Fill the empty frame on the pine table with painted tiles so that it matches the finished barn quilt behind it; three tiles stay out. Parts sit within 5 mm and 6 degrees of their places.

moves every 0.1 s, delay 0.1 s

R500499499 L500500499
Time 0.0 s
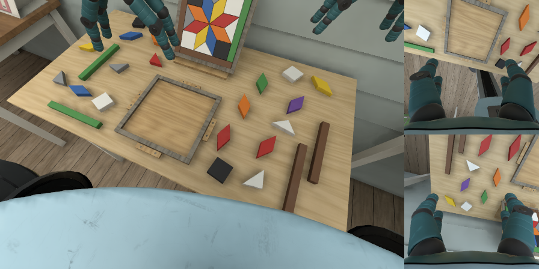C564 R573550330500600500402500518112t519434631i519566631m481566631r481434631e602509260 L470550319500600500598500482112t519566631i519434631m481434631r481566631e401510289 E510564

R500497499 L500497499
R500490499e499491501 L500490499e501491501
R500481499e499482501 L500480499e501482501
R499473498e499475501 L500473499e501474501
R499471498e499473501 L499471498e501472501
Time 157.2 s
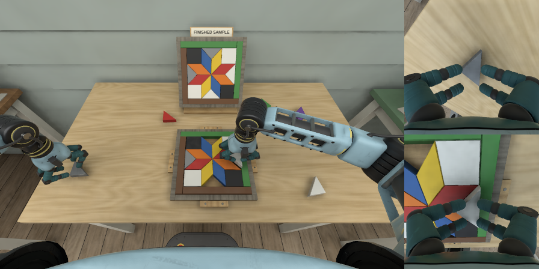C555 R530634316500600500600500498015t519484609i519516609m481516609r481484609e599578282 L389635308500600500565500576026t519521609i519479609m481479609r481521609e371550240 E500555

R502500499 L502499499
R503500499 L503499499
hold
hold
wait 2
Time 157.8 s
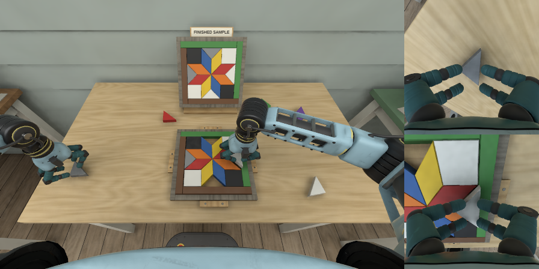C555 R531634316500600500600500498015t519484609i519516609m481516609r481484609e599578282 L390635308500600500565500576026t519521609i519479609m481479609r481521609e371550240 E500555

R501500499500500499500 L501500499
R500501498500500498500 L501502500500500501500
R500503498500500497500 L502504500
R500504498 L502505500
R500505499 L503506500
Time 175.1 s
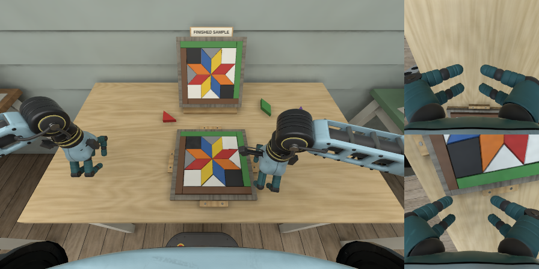C555 R550624297500600500522500598059t519462620i519538620m481538620r481462620e619565262 L417623308500600500500500600024t519520609i519480609m481480609r481520609e372556247 E500555

R566499490500509499500
R564499488500509500500
R559498487500508500500
R551498487500507499500
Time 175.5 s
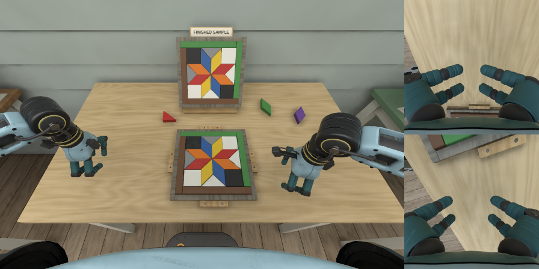C555 R571624294499600500531500595059t519462620i519538620m481538620r481462620e626554242 L417623308500600500500500600024t519520609i519480609m481480609r481520609e372556247 E500555

R538499489500506499500
R526500492
hold
R507500498
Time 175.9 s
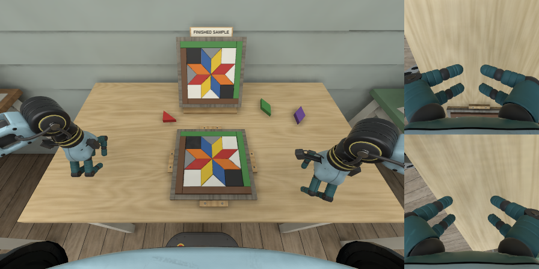C555 R581624291500600500536500593059t519462620i519538620m481538620r481462620e626549232 L417623308500600500500500600024t519520609i519480609m481480609r481520609e372557248 E500555

hold
R501500499
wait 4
R499499499
hold
hold
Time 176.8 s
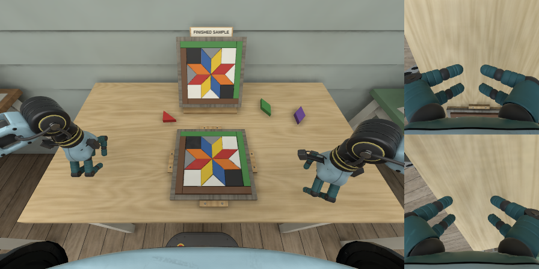C555 R582624291500600500536500593059t519462620i519538620m481538620r481462620e626548232 L417623308500600500500500600024t519520609i519480609m481480609r481520609e372556248 E500555

R499500499
hold
hold
hold
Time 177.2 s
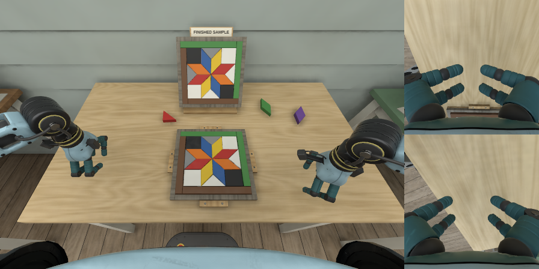C555 R581624291500600500536500593059t519462620i519538620m481538620r481462620e626548232 L417623308500600500500500600024t519520609i519480609m481480609r481520609e372556248 E500555

hold
hold
hold
hold
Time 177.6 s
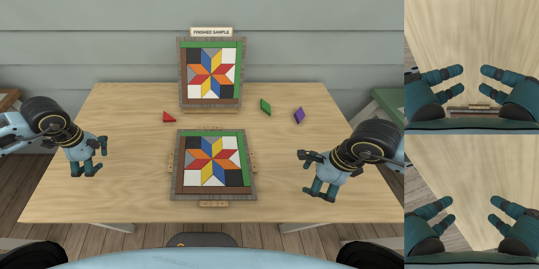C555 R581624291500600500536500593059t519462620i519538620m481538620r481462620e626548232 L417623308500600500500500600024t519520609i519480609m481480609r481520609e372556248 E500555

done
